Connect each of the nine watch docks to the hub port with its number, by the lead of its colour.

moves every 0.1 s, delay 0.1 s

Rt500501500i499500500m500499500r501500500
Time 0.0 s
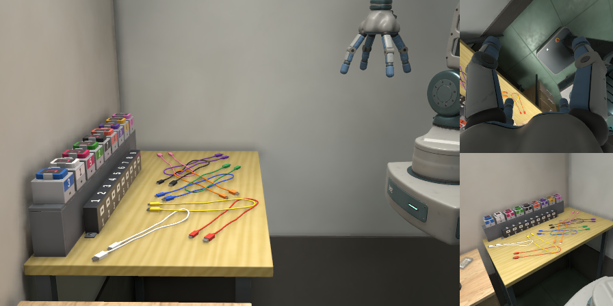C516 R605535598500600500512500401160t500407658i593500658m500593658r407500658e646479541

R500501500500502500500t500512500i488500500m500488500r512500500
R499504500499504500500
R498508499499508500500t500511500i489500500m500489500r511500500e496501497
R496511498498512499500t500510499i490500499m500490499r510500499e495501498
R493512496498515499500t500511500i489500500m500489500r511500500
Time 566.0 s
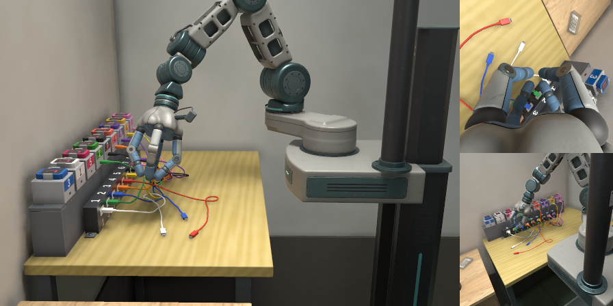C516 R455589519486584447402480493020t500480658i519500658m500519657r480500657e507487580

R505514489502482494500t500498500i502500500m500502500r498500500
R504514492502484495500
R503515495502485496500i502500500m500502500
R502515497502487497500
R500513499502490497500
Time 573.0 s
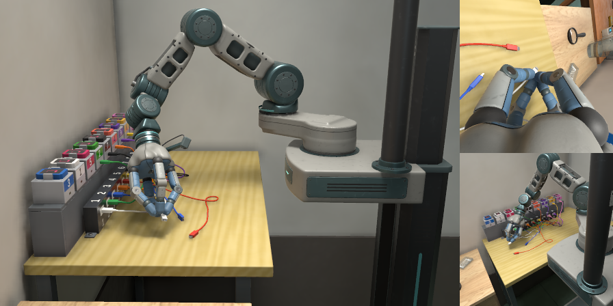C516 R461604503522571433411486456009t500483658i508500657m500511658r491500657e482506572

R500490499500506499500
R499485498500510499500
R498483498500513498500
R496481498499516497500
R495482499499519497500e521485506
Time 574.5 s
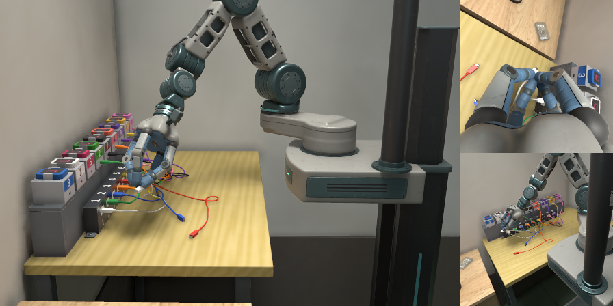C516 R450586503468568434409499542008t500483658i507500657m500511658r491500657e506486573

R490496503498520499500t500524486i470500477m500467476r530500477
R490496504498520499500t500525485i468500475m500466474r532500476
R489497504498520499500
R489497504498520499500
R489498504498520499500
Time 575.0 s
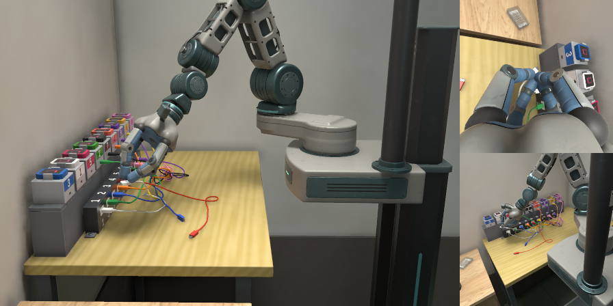C516 R443584505448566446430503571008t500483658i507500656m500510657r492500656e512483568

R488498505497520499500
R488500505497520499500
R488500505497520500500
R487501506498520500500
R487502506498520500500e497505478
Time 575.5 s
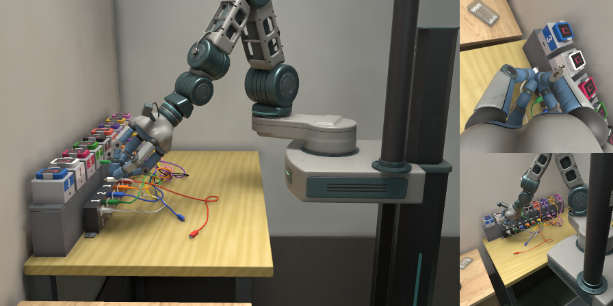C516 R437583508433565464459509591008t500483658i507500656m500510657r492500656e512483558

R487503506498518500500
R488503505498515500500
R487505503499511500500t500522487i472500479m500469478r528500480
R486505503500508501500t500517490i478500485m500476484r521500486
R489505503t500512494i486500491m500483490r514500492
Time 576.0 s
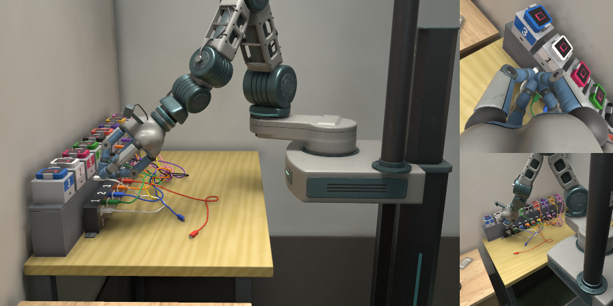C516 R430585511426564481485512598008t500483658i507500656m500511657r492500656e509486549

R492503501500501500500
R496502500
hold
hold
hold
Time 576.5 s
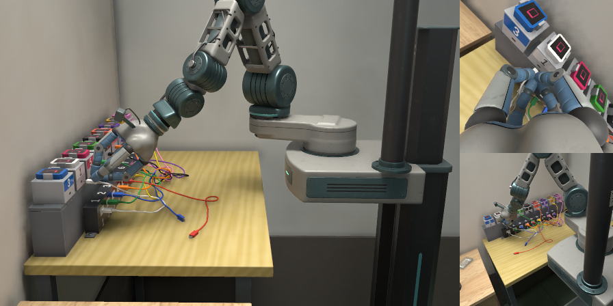C516 R427586511425564482487512598009t500483658i507500657m500511658r492500656e507487548

R497500502499496498500
R495499503499492496500
R495498504499493496500t500514493i483500489m500481488r516500490
R496498501t500516492i480500487m500477486r519500488
R497499499t500515492i482500488m500479487r518500489
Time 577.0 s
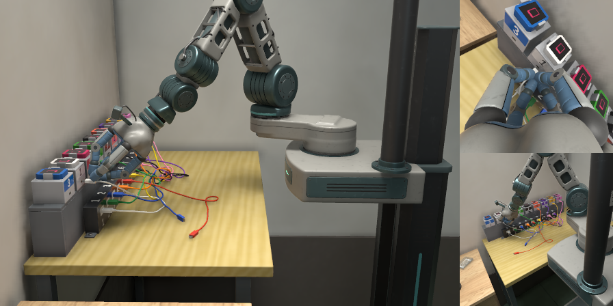C516 R425586512430567476480514597009t500483658i507500657m500511658r492500656e506486554

R497500500t500512494i485500491m500482490r514500491
R497500501t500513493i483500490m500481489r516500490
R496500501t500516492i480500487m500477486r519500488
R495500501t500518490i477500484m500474483r523500485
R495500501t500520488i474500481m500471480r526500482
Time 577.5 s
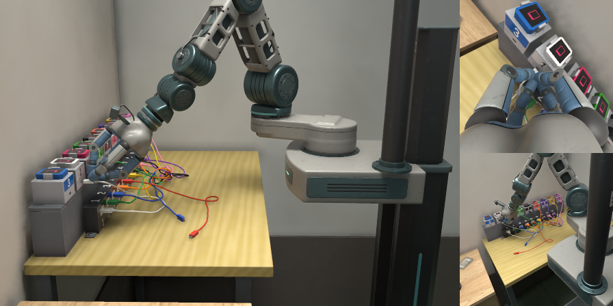C516 R424586512430567475479514597009t500483658i507500657m500511658r492500656e506486555

R494500501t500522486i471500478m500468477r528500479
Rt500524485i469500475m500465474r531500476
R495499501
hold
Ri469500476
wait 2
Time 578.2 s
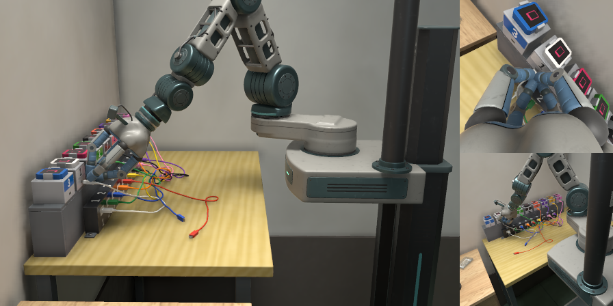C516 R423586512430567475479514597008t500483657i506500656m500511657r492500656e505486555

R496498500503500498500
R496497499506499495500
R496496499507499493500
R496497499507499493500
R496498499
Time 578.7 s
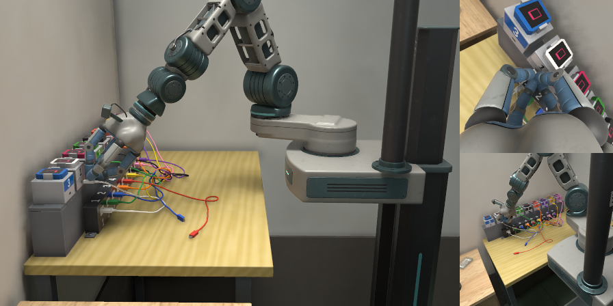C516 R423585512438576481478507597008t500483657i506500656m500511657r492500656e505486555

hold
R496500500
hold
hold
hold
hold
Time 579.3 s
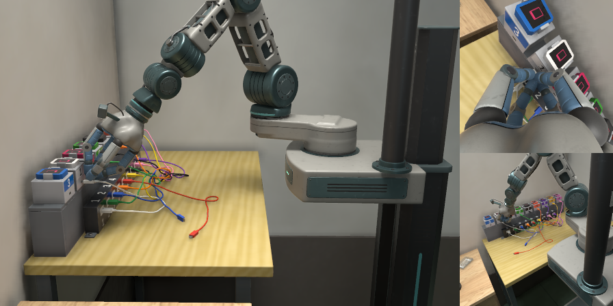C516 R423585512439577481478506597008t500483657i506500656m500511657r492500656e505486555

R496500499501500501500
R497500498502500500500
R497500498502500500500
R496500499501500501500
R495500499
hold
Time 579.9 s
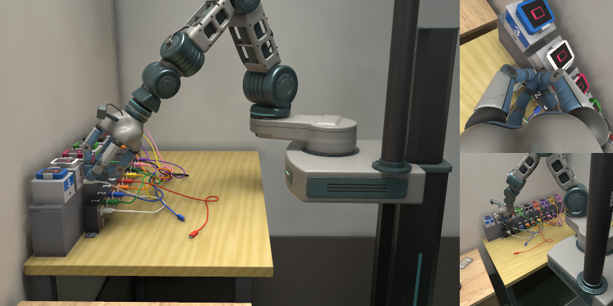C516 R423585511439577483477503597008t500483657i506500656m500511657r492500656e505486554

hold
R495500500
hold
hold
R495500501
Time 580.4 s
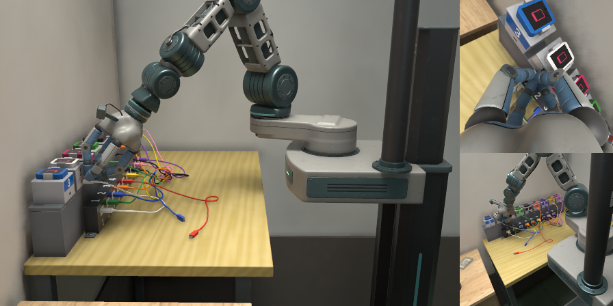C516 R423585511439577483476503597008t500483658i506500656m500511657r492500656e504486554

R494500502
hold
R493500502
hold
hold
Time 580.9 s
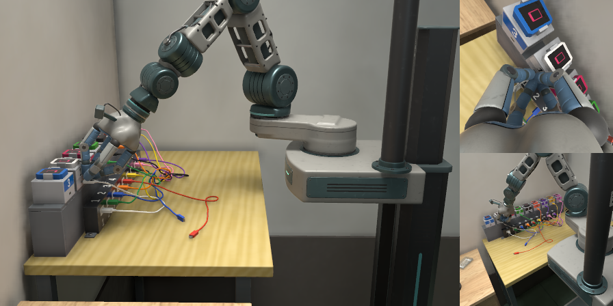C516 R421585511439577483477503597008t500483657i506500656m500511657r492500656e504486554

hold
R499500500
R501500501
R504500500
R506500500500500500500t500522487i472500479m500468478r528500480
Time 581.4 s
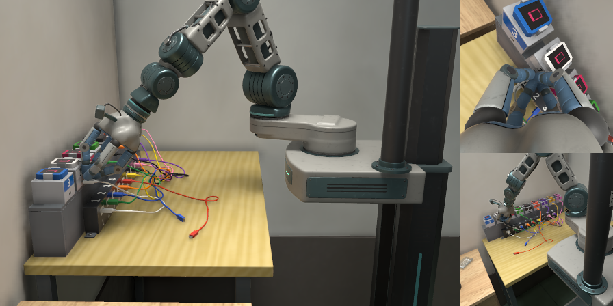C516 R422585512438577483477503597008t500483657i506500656m500511657r493500656e505486554

R508500500500498500500t500517491i479500486m500476485r520500487
R511501499501495500500t500512494i486500492m500483490r513500492
R516503497502491501500
R520506494502488501500r514500492
R522509492502485501500i485500491
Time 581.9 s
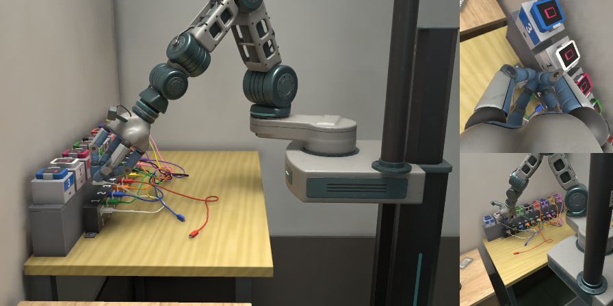C516 R429586510440577477466501594009t500483658i507500657m500512658r492500656e507484556

R520511490503482502500t500513493i483500489m500480488r516500490
R518513489503481502500t500516492i480500487m500477486r519500488
R516514488503481502500t500518490i477500484m500474483r523500485
R515516487502481503500t500520488i474500481m500471480r526500482
R514517487502482503500t500522487i471500478m500468477r528500479
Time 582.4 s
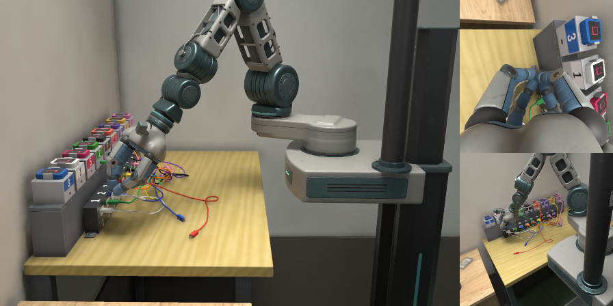C516 R439593504447576462437494577009t500483658i507500656m500511658r492500656e506486557

R513518487502482503500t500524485i469500475m500465474r531500476
R512519487501481503500
R511521487501482503500i469500476
R510523488501484503500
R508523489500487502500
